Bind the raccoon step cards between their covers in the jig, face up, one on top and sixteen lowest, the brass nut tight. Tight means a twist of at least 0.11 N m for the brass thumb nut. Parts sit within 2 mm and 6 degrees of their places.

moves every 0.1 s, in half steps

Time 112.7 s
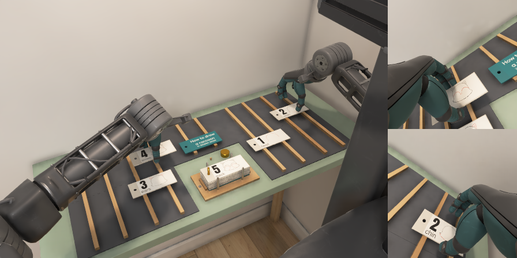C539 R568647462498600502459497591061t515509624i524585626m506585625r490541566e619625362 L464644407500600503542503409048t515484625i524421626m507422626r490460564e420600308

L598464476e528494536
L605472474e537496543
L606484475500498500500e543502545
L607494473e549508545
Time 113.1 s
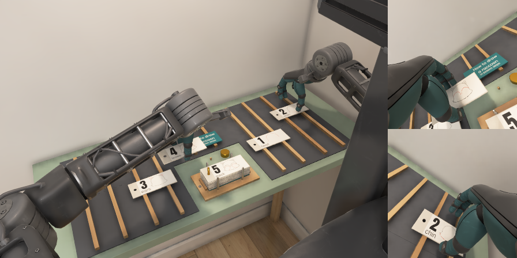C539 R568647462498600502459497591061t515509624i524585626m506585625r490541566e619625362 L487638401500600503543503410048t515484625i524421626m507422626r490460564e427600316

L607498473e555510545
L605502474e556510541
L595506477e555508538
L573512481e546512527
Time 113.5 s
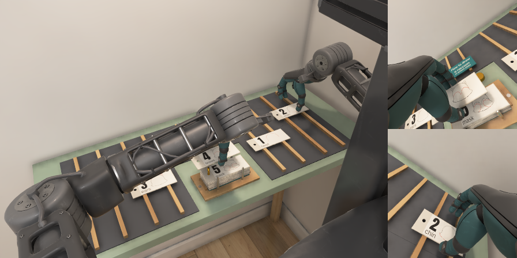C539 R568647462498600502459497591061t515509624i524585626m506585625r490541566e619625362 L507639396500600503543503410048t515484625i524421626m507422626r490460564e438602325

L546518487e533512517
L521520494498500499500
L507512498
hold
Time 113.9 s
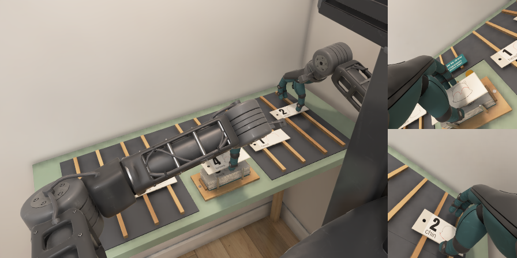C539 R568647462498600502459497591061t515509624i524585626m506585625r490541566e619625362 L512642395500600502544502410048t515484625i524421626m507422626r490460564e442604327

hold
hold
L500502500
L501506498499502502500
L501510498t499498500
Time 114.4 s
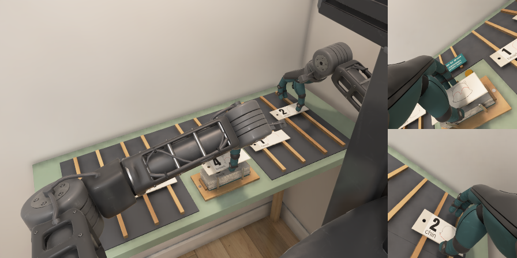C539 R568647462498600502459497591061t515509624i524585626m506585625r490541566e619625362 L512642395499600502543502410048t515484625i524421626m507422626r490460564e442604327

L500510500
L500506500
hold
hold
hold
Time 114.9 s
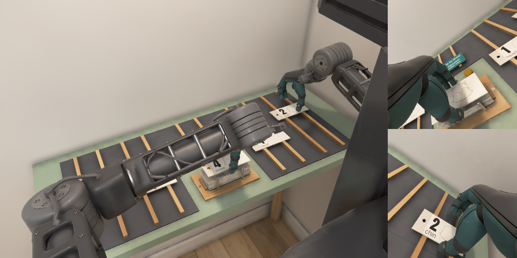C539 R568647462498600502459497591061t515509624i524585626m506585625r490541566e619625362 L512643395499600502543502410048t514485625i524422626m507422626r490460564e443605327

L499510502
L499518502
L500524500
L500522500
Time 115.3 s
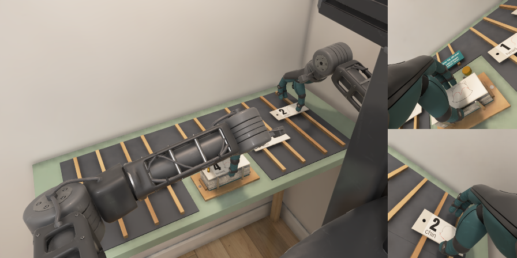C539 R568647462498600502459497591061t515509624i524585626m506585625r490541566e619625362 L512647395499600502543502410048t514485625i524422626m507422626r490460564e443606326

hold
L498506499
hold
hold
L500498500
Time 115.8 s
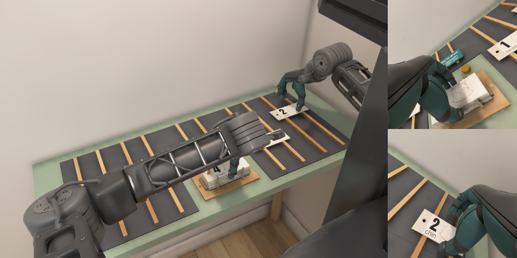C539 R568647462498600502459497591061t515509624i524585626m506585625r490541566e619625362 L511648395499600502543502410048t514484625i524422626m507422626r490460564e443607326

L500494500t500499500m500501500
L500478500t500501500i500499500m500499500
L494464500t500504500i500496500m500496500
L469458499t500506500i500494500m500494500
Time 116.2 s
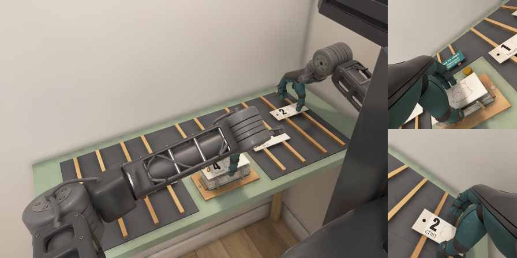C539 R568647462498600502459497591061t515509624i524585626m506585625r490541566e619625362 L511644395499600502543502410050t514486625i524420626m507420626r490460564e442606326

L437462495t500506500m500494500r500500501e449478476
L404478491t501504500i500497500m500497500r500500502e428480454
L387494487e419488437
L381508486e418492426
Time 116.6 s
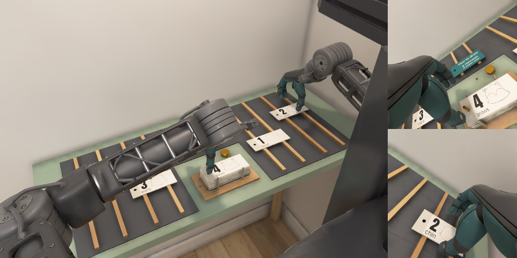C539 R568646462498600503459497591061t515509624i524585626m506585625r490541566e619625362 L494639393499600502543502410061t515491625i524415626m507415626r490460565e430602318

L381516486r500500501e426492422
L384522489e433492420
L390524489e444492424
L419530491e462498442
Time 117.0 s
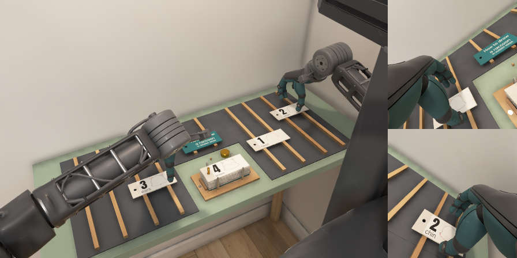C539 R568647462498600502459497591061t515509624i524585626m506585625r490541566e619625362 L471643391499600502542502410061t515492625i524415626m507415626r490460566e416600302

L449530495e477500461
L480520498
L494508500
hold
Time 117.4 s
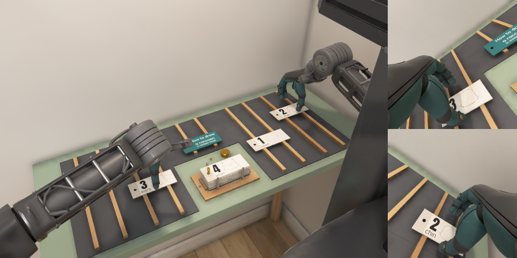C539 R568647462498600502459497591061t515509624i524585626m506585625r490541566e619625362 L464647390499600502542502409061t515492625i524415626m507415626r490460566e413600297

hold
L502518501
L502536501503502499500
L501542498
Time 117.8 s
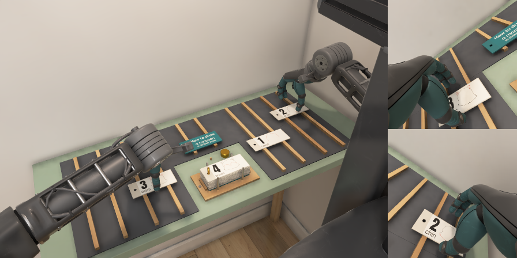C539 R568647462498600502459497591061t515509624i524585626m506585625r490541566e619625362 L464651390499600503542503409061t515492625i524415626m507415626r490460566e414602297

L498532499
L500520500
hold
hold
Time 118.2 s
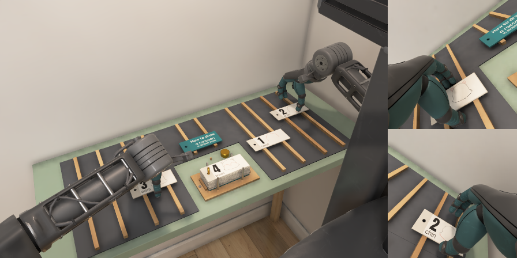C539 R568647462498600502459497591061t515509624i524585626m506585625r490541566e619625362 L464656390500600503542503409061t515492625i524415626m507415626r490460566e414604296

hold
Lt500495500i500505500m500506500
Lt500489500i500511500m500512500
Lt500489500i500511500
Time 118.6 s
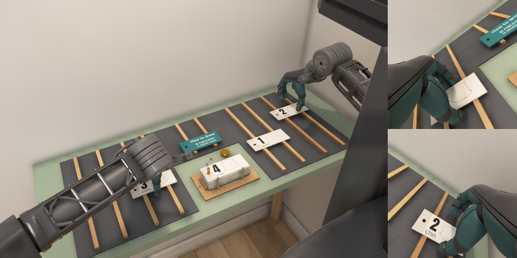C539 R568647462498600502459497591061t515509624i524585626m506585625r490541566e619625362 L464656390500600503542503409048t515486625i524422626m507423626r490460566e414604296

Lt500491500i500505500
Lt500499499i500501499m500502499
Lr500500499
Lr500500498
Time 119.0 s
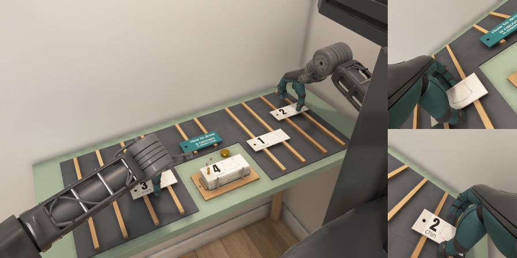C539 R568647462498600502459497591061t515509624i524585626m506585625r490541566e619625362 L464656390500600503542503409048t515487624i524424625m507424626r490460566e414604296

hold
L500496500
L500484500
L502468501
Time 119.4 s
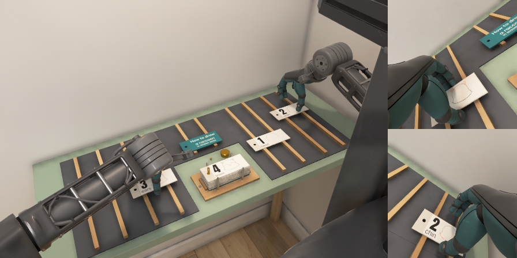C539 R568647462498600502459497591061t515509624i524585626m506585625r490541566e619625362 L464654390500600503542503409048t515487624i524424625m507424625r490460564e414604296

L516454503
L532444506
L558442508e523484547
L579446510e535488561
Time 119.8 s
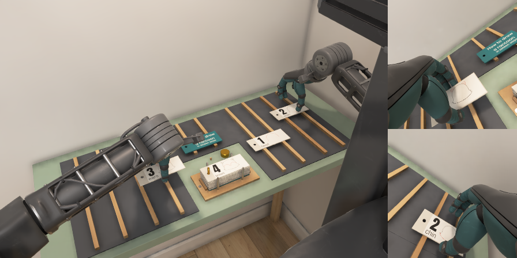C539 R568647462498600502459497591061t515509624i524585626m506585625r490541566e619625362 L472643391500600503542503409048t515487624i524424625m507424625r490460564e416601301

L599460510e549496572
L608476511498498499500e562504576
L612488512e569506574
L612496512e575510568
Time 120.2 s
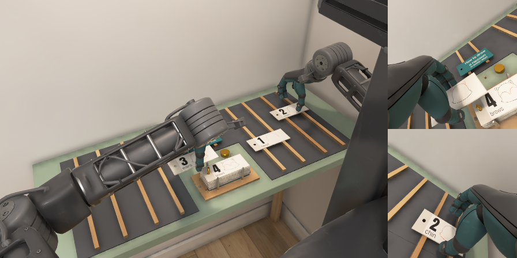C539 R568647462498600502459497591061t515509624i524585626m506585625r490541566e619625362 L491638393500600502543502410048t515487624i524424625m507424625r490460564e427601316

L606504510e574510559
L592508508502500501500
L563516507
L536520505
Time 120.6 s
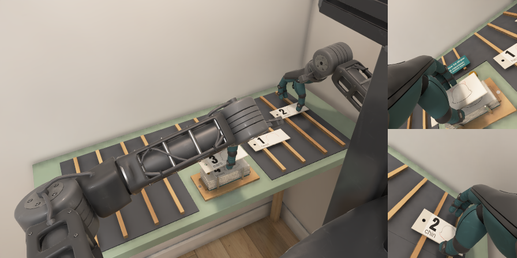C539 R568647462498600502459497591061t515509624i524585626m506585625r490541566e619625362 L511640395499600503543503410048t515487624i524424625m507424625r490460564e441603326

R498500499 L514516502
L504508499
hold
hold
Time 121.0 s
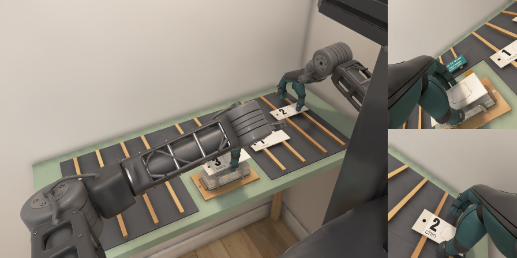C539 R568647462498600502459497591061t515509624i524585626m506585625r490541566e619625362 L512642395500600503543503410048t515487624i524424625m507424625r490460564e442604326

L499504502497502501500
L499508504497502503500
L501510503
L500510500499500502500
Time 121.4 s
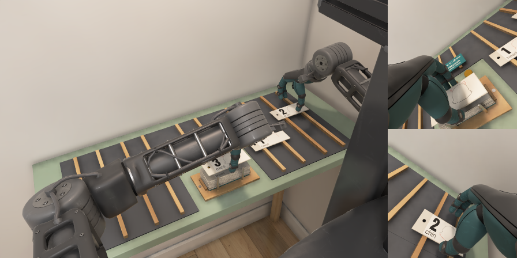C539 R568647462498600502459497591061t515509624i524585626m506585625r490541566e619625362 L512643395498600502542502409048t515487624i524424625m507424625r490460564e443604327

L500508500
hold
hold
hold
R500520500 L498508499
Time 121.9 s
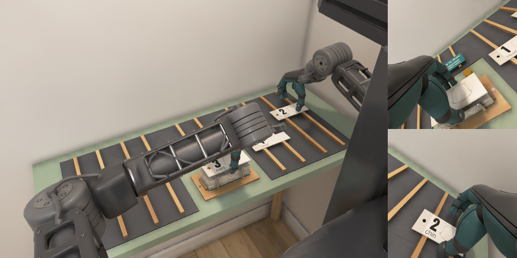C539 R568647462498600503459497591061t515509624i524585626m506585625r490541566e619625362 L512644396498600502542502409048t515487624i524424625m507424625r490460564e443605327

R500538500 L497516501
R501544498 L498522499501502498500
R499532497 L500520500
R500518500 L500512500
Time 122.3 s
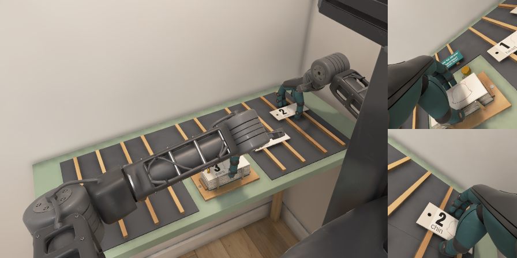C539 R568654462498600502459497591061t515509624i524585626m506585625r490541566e619627361 L511648396499600502541502409048t515487624i524424625m507424625r490460564e443606326

hold
hold
hold
Rt500507501i500495500m500494500 Lt501498500r500500499
Rt500512500i500489500m500488500 L500496500t500499500m500501500r500500499
